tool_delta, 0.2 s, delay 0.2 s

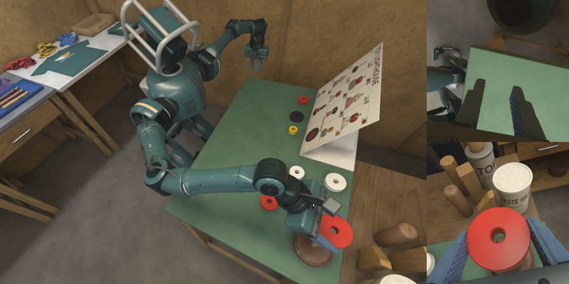R 210 508 109, 67 65 -36, -46 0 -89, 70. L 146 625 940, 0 100 1, 89 1 -46, 32. Base. Camera 1506, -10 79 60, 99 13 0

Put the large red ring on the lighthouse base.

R491499510500500500493 B500500500
